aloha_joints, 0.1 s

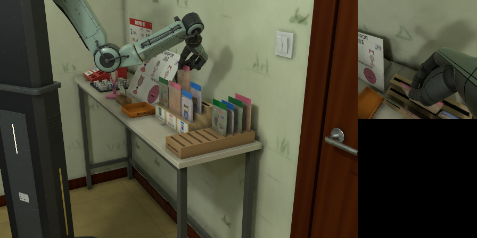R joints 61 21 96 42 -105 -5, 462 -341 1106, 10 60 -79, 89 -41 -21, 0, tips 20 38 149, 27 52 140, 6 52 137, -13 49 80. Torso joints 832. Base. Camera -1076 -1073 1472, 84 42 -34, 44 -90 -1
[1.070, 0.369, 1.675, 0.737, -1.841, -0.079, 0.00, 0.020, 0.038, 0.149, 0.027, 0.052, 0.140, 0.006, 0.052, 0.137, -0.013, 0.049, 0.080, 0.832, 0.000, 0.000, 0.000]

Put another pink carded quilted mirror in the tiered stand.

[1.070, 0.362, 1.667, 0.734, -1.829, -0.089, 0.00, 0.022, 0.058, 0.144, 0.026, 0.043, 0.135, 0.007, 0.046, 0.132, -0.013, 0.049, 0.080, 0.832, 0.000, 0.000, 0.000]
